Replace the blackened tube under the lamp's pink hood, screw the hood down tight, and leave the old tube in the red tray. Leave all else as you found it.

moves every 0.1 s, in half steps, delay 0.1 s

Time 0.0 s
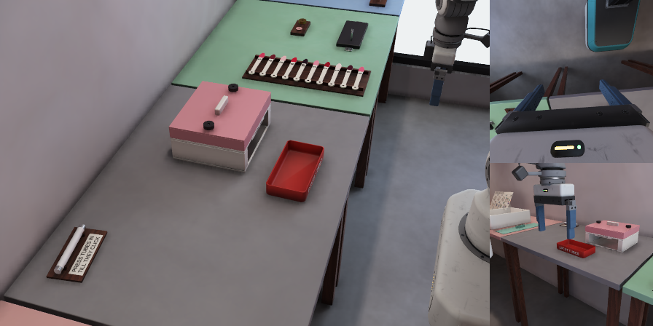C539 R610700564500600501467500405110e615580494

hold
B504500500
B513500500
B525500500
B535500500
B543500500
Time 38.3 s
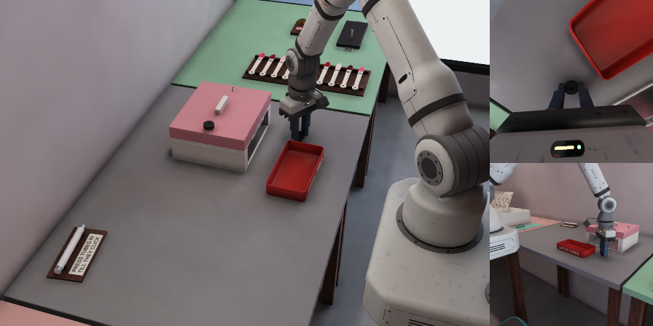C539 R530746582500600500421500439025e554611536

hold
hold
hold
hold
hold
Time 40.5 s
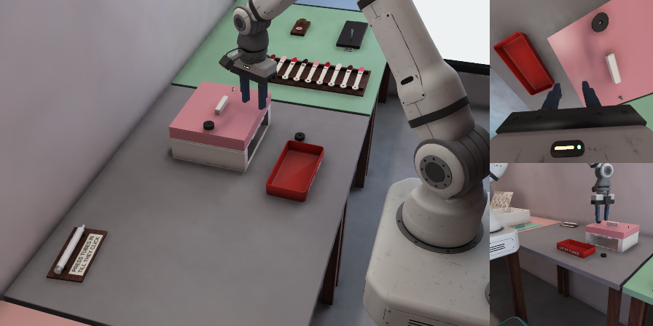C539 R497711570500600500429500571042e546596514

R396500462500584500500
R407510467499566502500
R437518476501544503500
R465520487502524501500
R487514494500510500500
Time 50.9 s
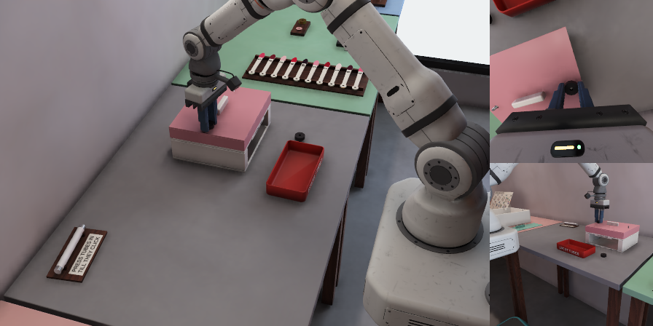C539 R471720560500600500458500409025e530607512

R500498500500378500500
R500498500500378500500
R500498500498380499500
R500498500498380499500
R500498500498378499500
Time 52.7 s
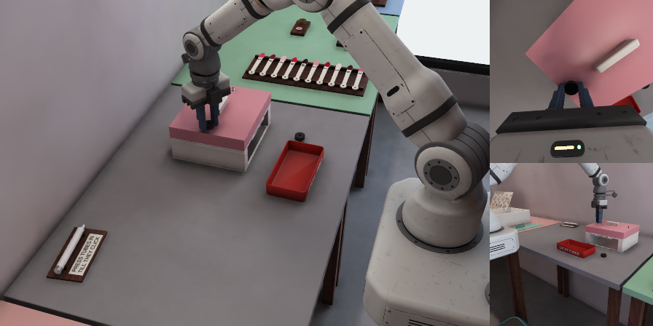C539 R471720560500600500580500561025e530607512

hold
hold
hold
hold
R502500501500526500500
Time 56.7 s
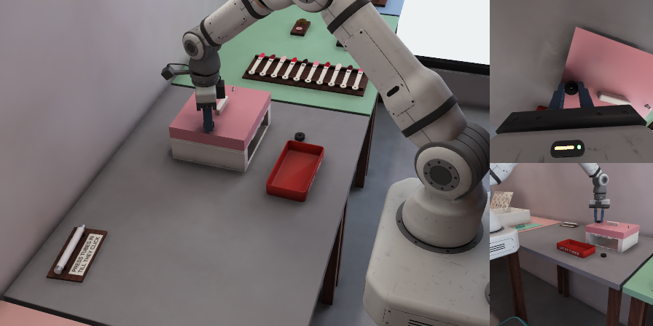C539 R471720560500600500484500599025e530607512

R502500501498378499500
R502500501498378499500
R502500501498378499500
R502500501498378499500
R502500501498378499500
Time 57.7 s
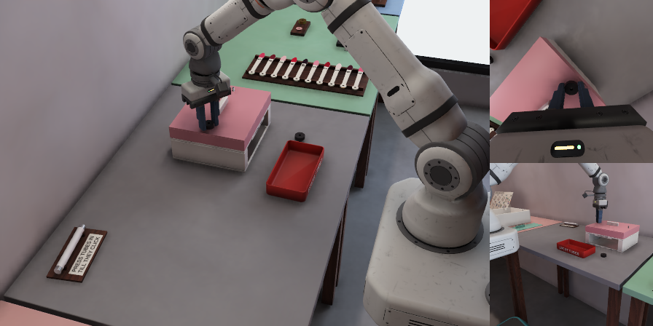C539 R471720560500600500424500435025e530607512

R499500502500378500500
R499500502500378500500
R499500502500378500500
R500500500500378500500
R500500500500378500500
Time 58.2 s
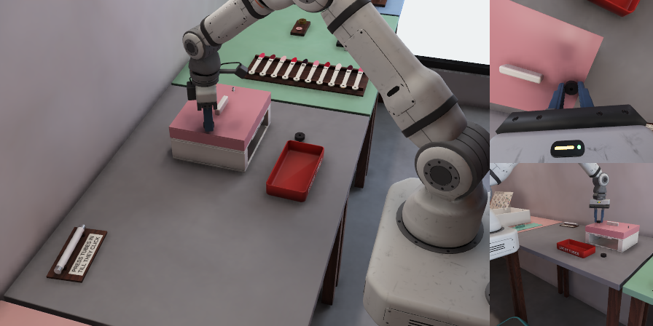C539 R471720560500600500519500402025e530607512

R500500500500378500500
R500500500500378500500
R500500500500380500500
R500500500498380499500
R500500500498380499500
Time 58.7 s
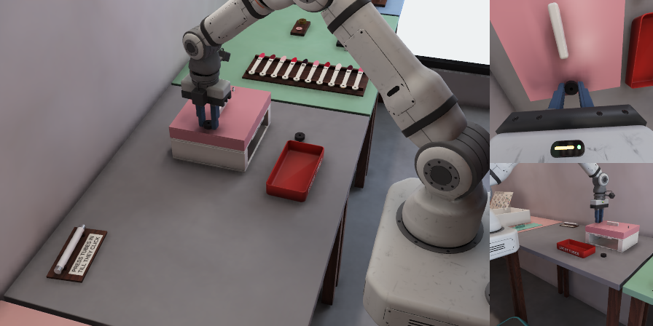C539 R471720560500600501595500469025e530607512

R500500500498378499500
R500500500498378499500
R500500500498404499500
R500500500498450499500
R500500500498484499500
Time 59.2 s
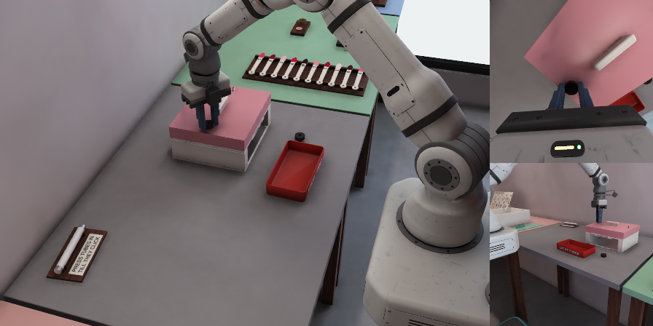C539 R471720560500600500581500559025e530607512

hold
hold
R500500500500500500513
hold
hold
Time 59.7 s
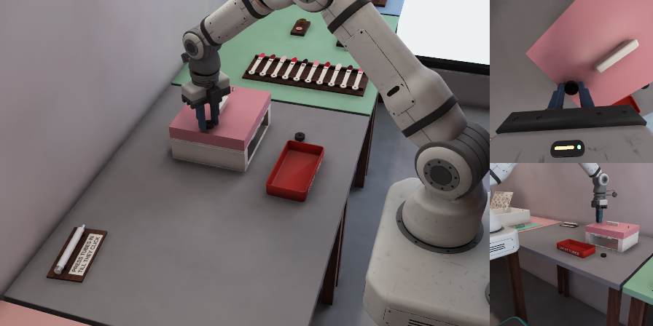C539 R471720560500600500579500561031e530607512

hold
R500500500500508500500
R500500500500548500500
R502500501500592500500
R502498501500616500500
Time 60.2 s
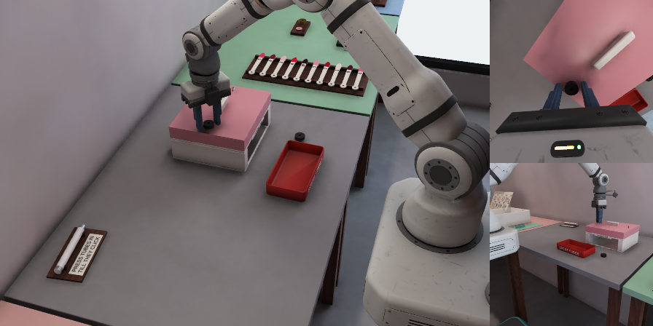C539 R471720560500600500590500543038e530607512

R501498498500620500500
R501498498500620500500
R500500500500620500500
R500500500501622498500
R500500500501622498500
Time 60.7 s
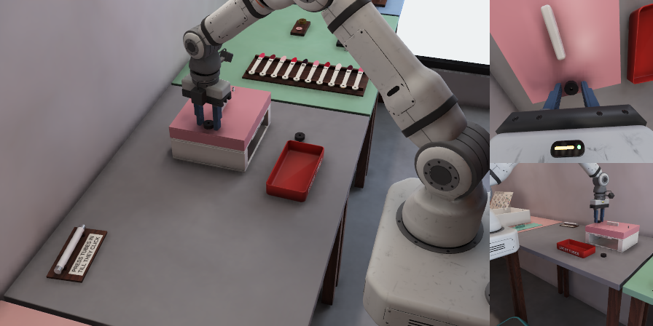C539 R471720560500600500582500443038e530607512

R500500500500622500500
R500500500500620500500
R500500500500620500500
R500500500501620498500
R500500500500622500500
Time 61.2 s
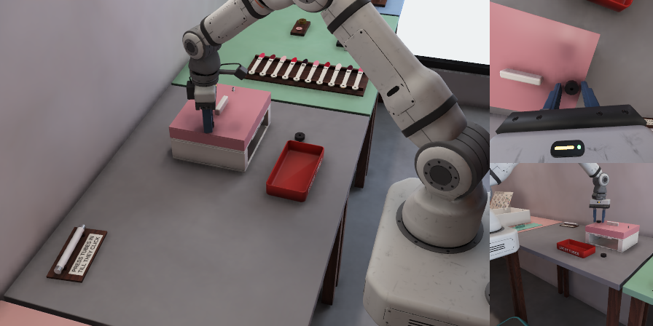C539 R471720560500600500491500400038e530607513

R500500500500622500500
R500498500502622501500
R500498500501620498500
R501498498500620500500
R500500500500620500500
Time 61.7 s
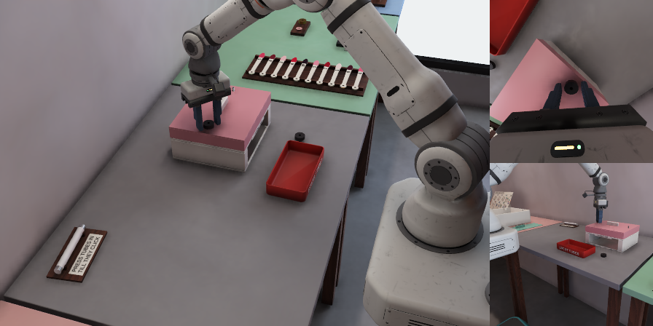C539 R471720560500600500409500459038e530607512

R500500500502622501500
R500500500500622500500
R501500498500622500500
R502500501500620500500
R500500500501620498500
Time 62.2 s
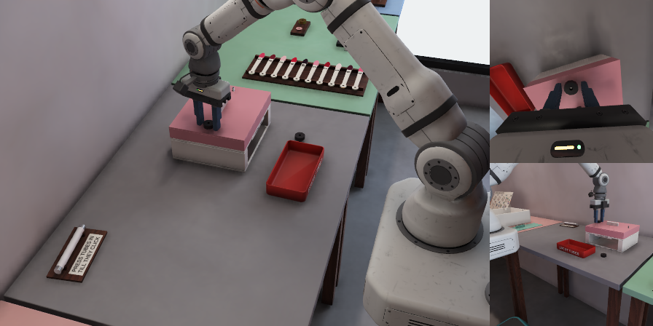C539 R471720560500600500420500560038e530607512

R500500500500620500500
R500500500500622500500
R502498501502614501462
R500498500501574498500
R500500500500530500500
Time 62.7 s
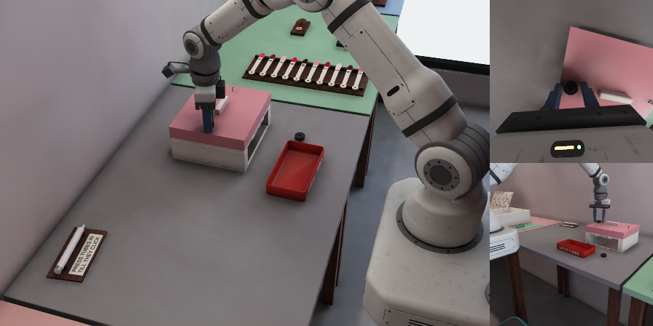C539 R471720560500600500508500600038e530607513

R500500500
hold
hold
R502498501500492500500
R502498501500452500500
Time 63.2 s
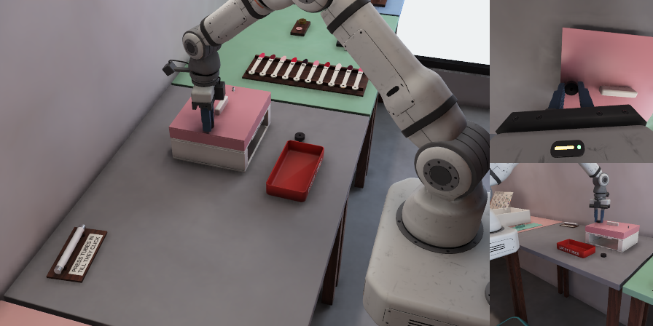C539 R471720560500600500513500599025e530607513

R502498501500410500500
R502498501500384500500
R502498501500378500500
R502498501500376500500
R501498503500376500500
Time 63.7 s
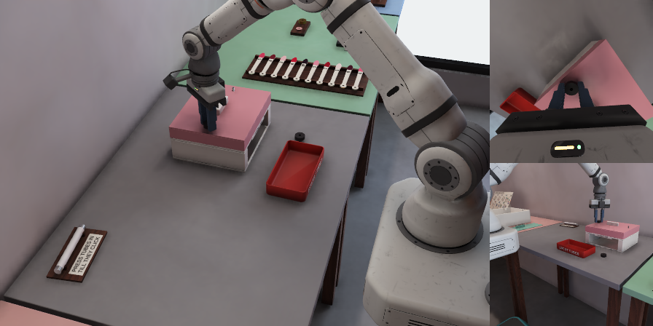C539 R471720560500600500437500577025e530607512

R501498503500376500500
R501498503498378499500
R501498503498378499500
R501498503498378499500
R501498503500376500500
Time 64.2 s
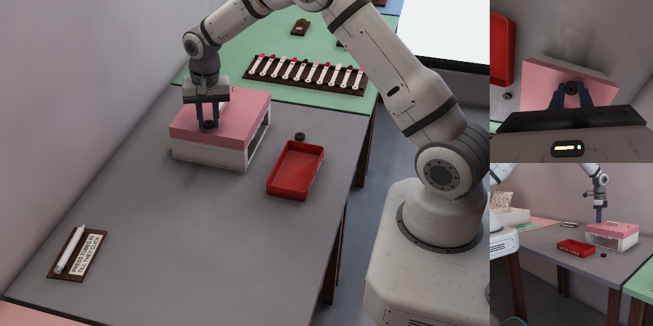C539 R471720560500600500401500483025e530607512

R499498502500376500500
R499498502498376499500
R499498502500378500500
R499498502500378500500
R499498502500378500500
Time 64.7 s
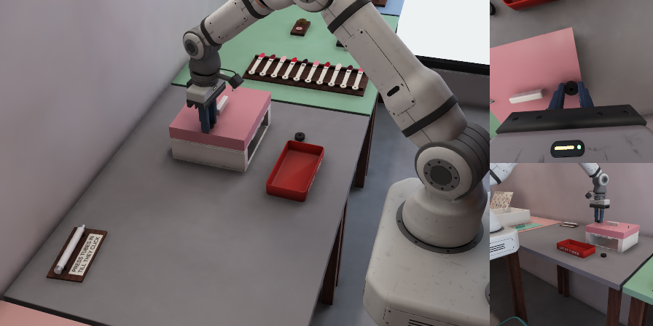C539 R471720560500600500467500406025e530607512

R499498502500378500500
R499498502500378500500
R499498502500378500500
R499498502500378500500
R500498500498378499500
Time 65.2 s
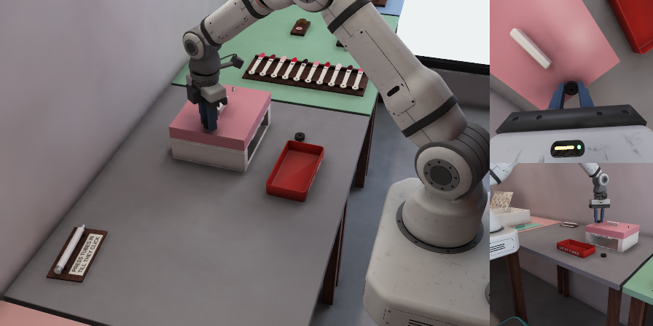C539 R471720560500600500566500425025e530607512

R500498500498378499500
R500498500498380499500
R500498500498380499500
R500498500498378499500
R500498500498386499500
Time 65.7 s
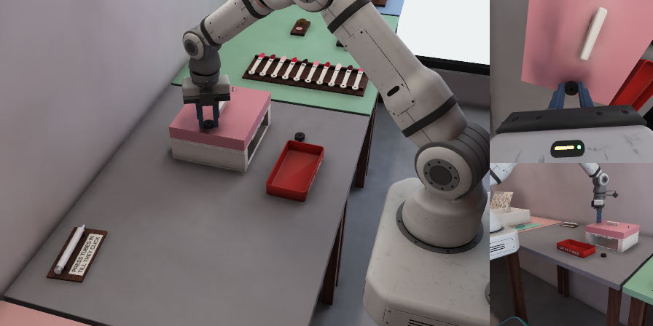C539 R471720560500600501598500521025e530607512

R500498500498426499500
R500498500498470499500
R500498500500494500500
hold
hold
hold
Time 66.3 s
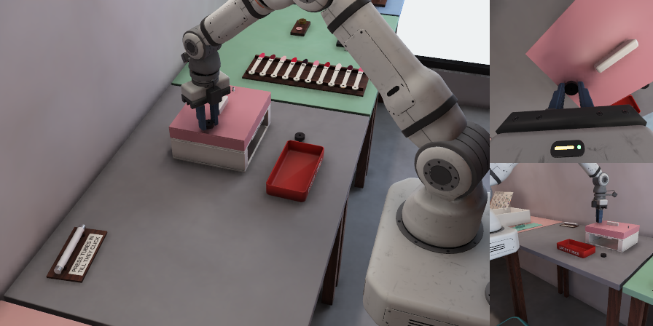C539 R471720560500600500580500561025e530607512

hold
hold
hold
R500496500
hold
hold
R500496500500500500513
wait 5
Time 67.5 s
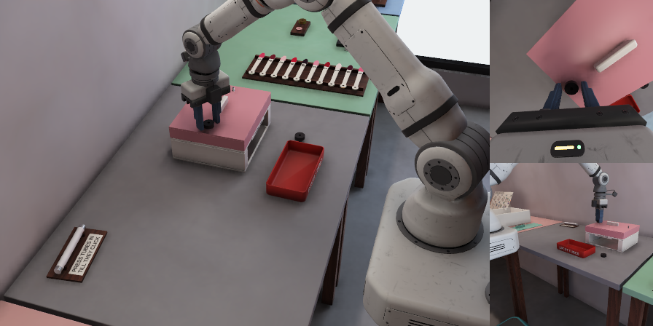C539 R471719560500600500580500561038e530607512

R500500500500526500500
R500500500500572500500
R500500500500608500500
R502500501500620500500
R502500501500622500500
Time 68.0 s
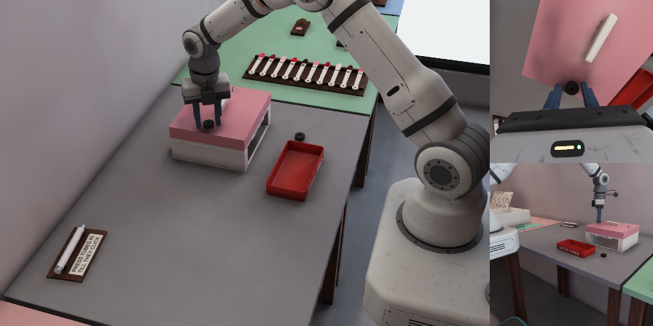C539 R471719560500600500599500512038e530607512

R501500498501622498500
R501500498501622498500
R500500500500622500500
R500500500500624500500
R500500500500624500500
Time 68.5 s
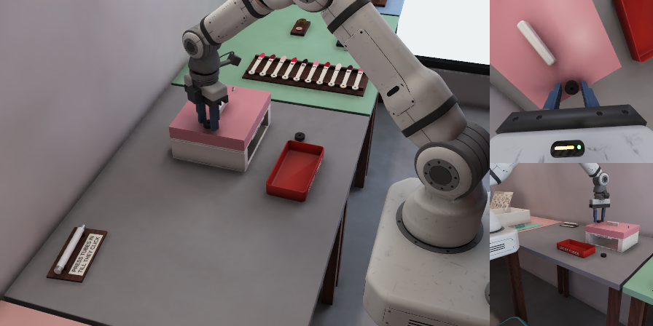C539 R471720560500600500559500419038e530607512

R500498500501622498500
R500498500500622500500
R500500500502622501500
R500500500502622501500
R500500500500622500500
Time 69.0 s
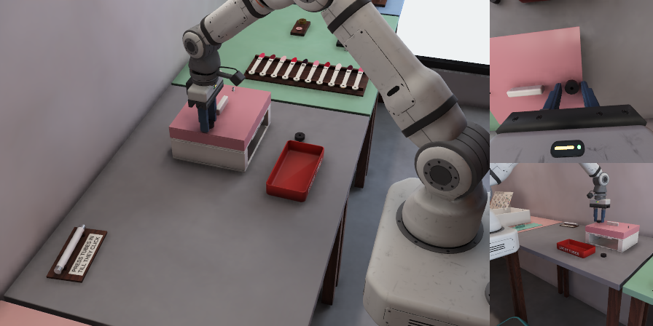C539 R471720560500600500457500410038e530607512

R500498500500624500500
R502500501500624500500
R501500498500622500500
R501500498500622500500
R500500500500622500500
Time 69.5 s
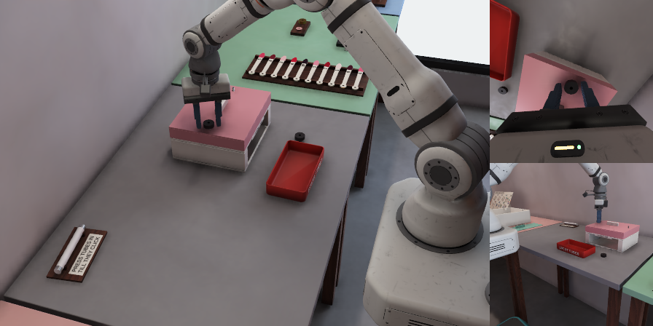C539 R471720560500600500400500494038e530607512

R500498500500622500500
R500498500500622500500
R500498500500598500462
R500500500500552500500
hold
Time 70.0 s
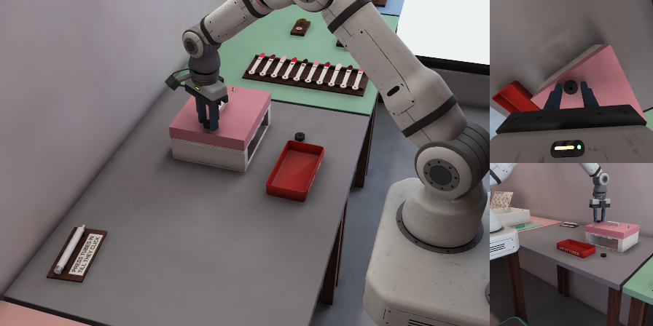C539 R471719560500600500438500578032e530607512

hold
hold
hold
R499500502500474500500
R499500502500426500500
R499500502500388500500
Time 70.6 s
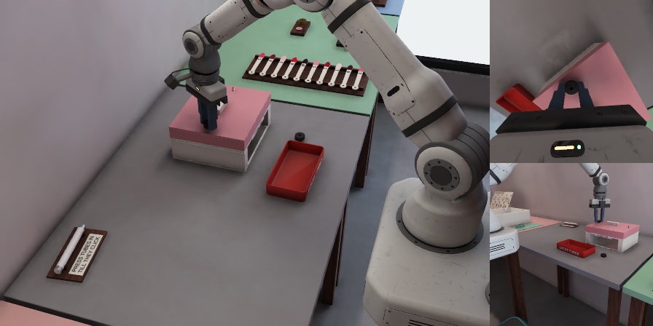C539 R471719560500600500436500576025e530607512

R499500502500374500500
R499500502500372500500
R499500502500372500500
R499500502499372502500
R499500502499372502500
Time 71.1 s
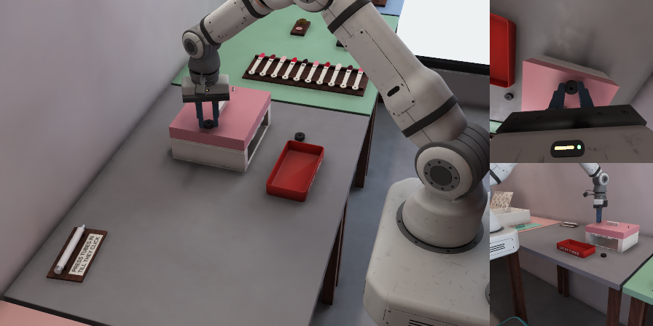C539 R471719560500600500401500484025e530607512

R499500502500372500500
R499500502500372500500
R499500502500372500500
R499500502500370500500
R499500502498370499500
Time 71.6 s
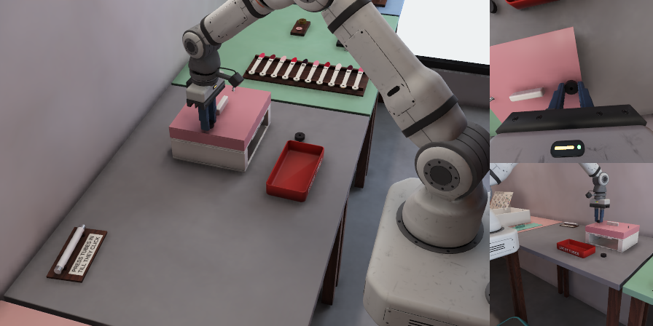C539 R471719560500600500469500405025e530607512

R499500502498372499500
R499500502500372500500
R499498502499372502500
R499498502499372502500
R499496502498372499500
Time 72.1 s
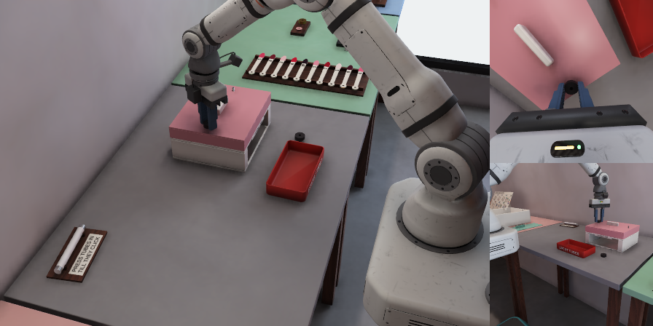C539 R471719560500600500571500429025e530607512

R502496501500398500500
R499498502500446500500
hold
R500500500500498500500
hold
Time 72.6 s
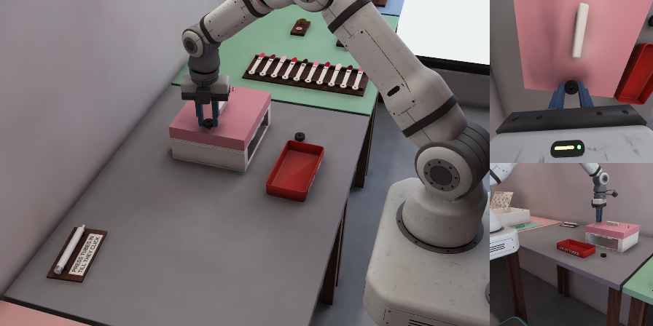C539 R471719560500600500600500490025e530607512

hold
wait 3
R500502500
hold
hold
hold
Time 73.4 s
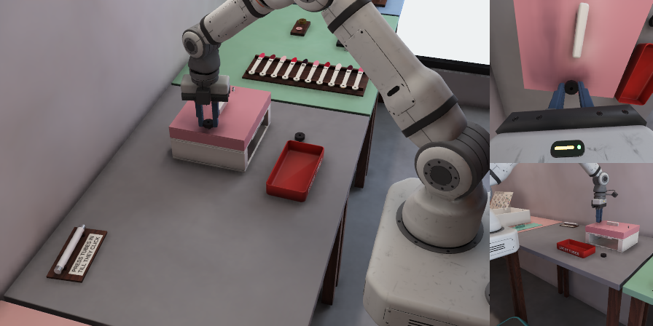C539 R471719560500600500600500490025e530607512

R500494500
R500490500
R500484500
R502482497
R510476485
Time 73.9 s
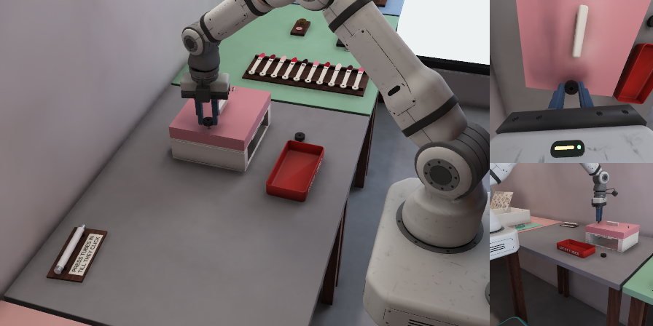C539 R471717560500600500600500490025e531606512

R522476466500502500500
R539494435500504500500
R551520409500504500500
R559544398500506500500
R560554396500508500500
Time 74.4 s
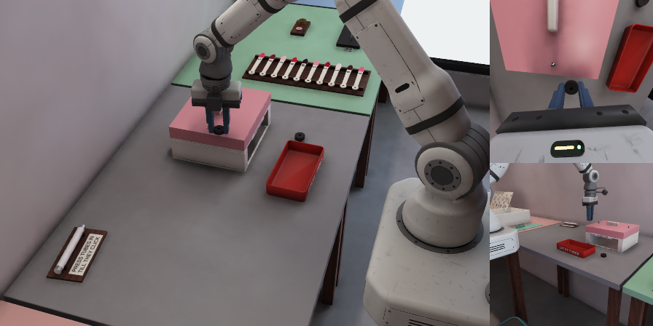C539 R480717545500600500599500488025e536598505

R559564400498508499500
R556568403498506499500
R552576408498506499500
R549578417500506500500
R536572440
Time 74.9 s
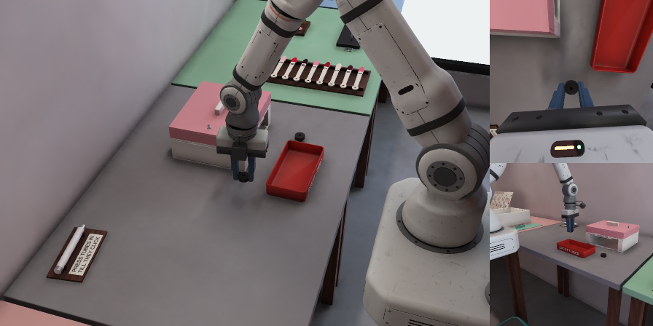C539 R494734521500600500598500481025e535595498

R522560462500504500500
R509540482
R503524495
R500512500
R500510500500500500517
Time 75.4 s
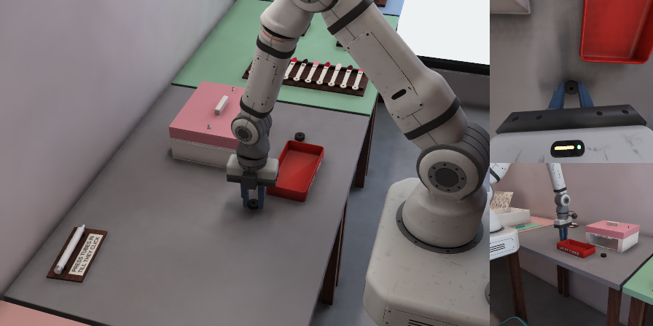C539 R498746514500600500598500479025e528600498

hold
hold
hold
hold
hold
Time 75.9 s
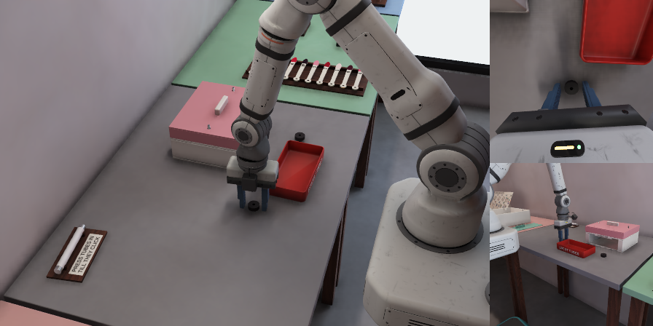C539 R498747514500600500598500479042e527601498

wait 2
R500496500
R500490500
R502482501
R501474503
R498458506
R494440517
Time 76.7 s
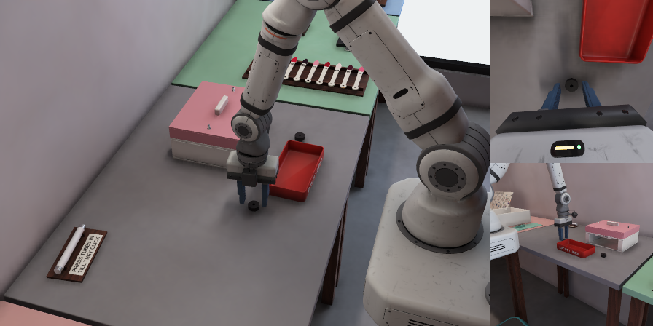C539 R498743515500600500598500479042e529599497

R489424543500502500500
R483420567500504500497
R477428587500506500500
R472440599
R471450605500504500500
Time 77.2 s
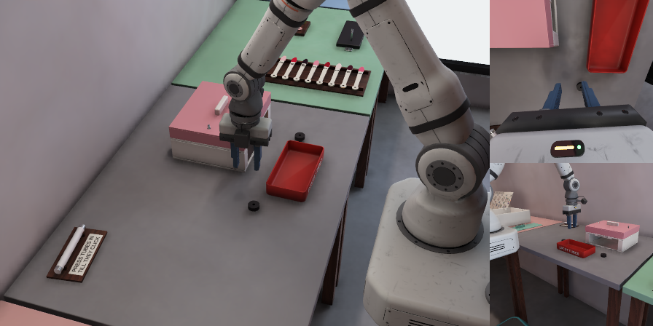C539 R494725529500600500597500476039e540591497

R470458609500506500497
R469466611500508500500
R468470613500506500500
R467476614500504500500
R467480614502504501500
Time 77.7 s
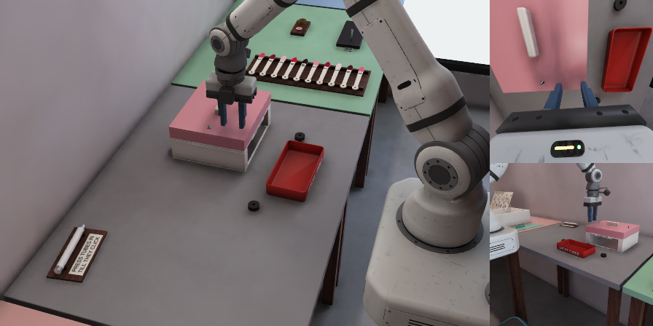C539 R486715557500600499596500472036e540597508

R471486608502504501500
R473490597502504501500
R481496571
R488502545
R494502520
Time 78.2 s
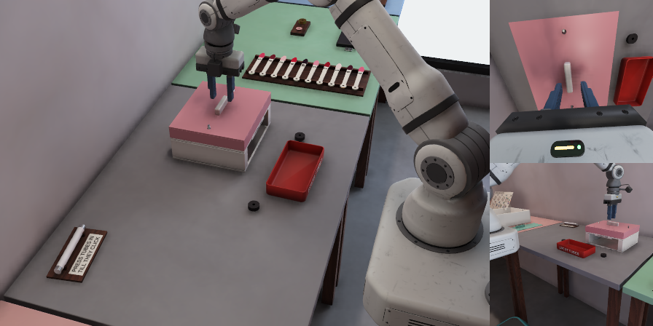C539 R479712580500600500595500469036e536609521

hold
hold
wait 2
R500512500500500500492
R499524502
R500530500
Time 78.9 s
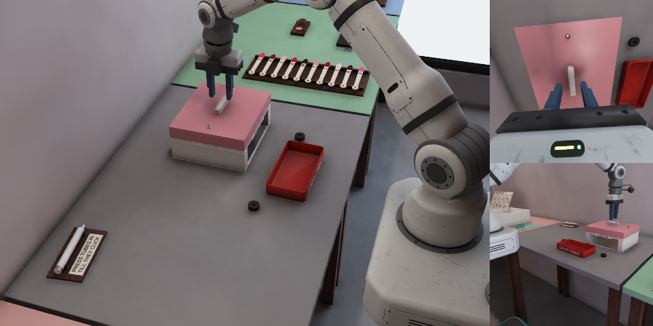C539 R478713582499600500595501469036e535611522

R500528500
R501524498
R500520500
R500512500
R500506500
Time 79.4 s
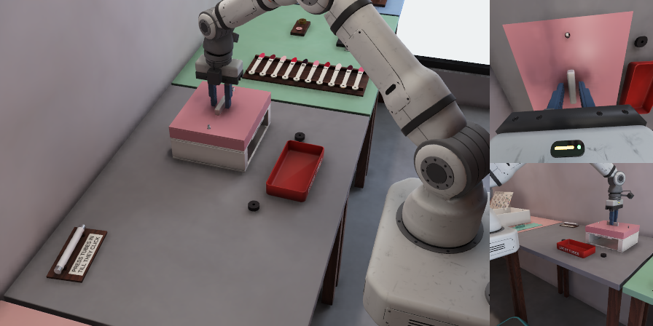C539 R478720582500600500595500469028e534614524

hold
R500500500500500500472
hold
hold
hold
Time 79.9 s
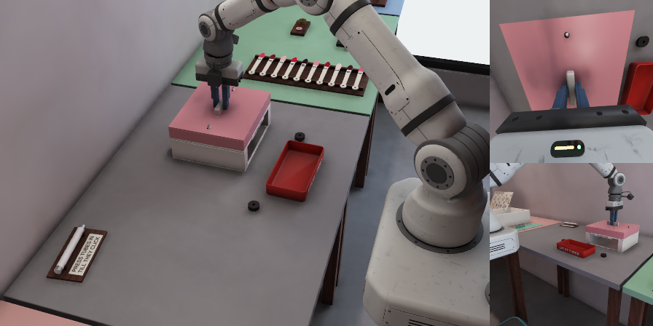C539 R478721582500600500595500469014e533614524

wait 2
R500494500
R500488500
R500480500
R500476500
R500472500
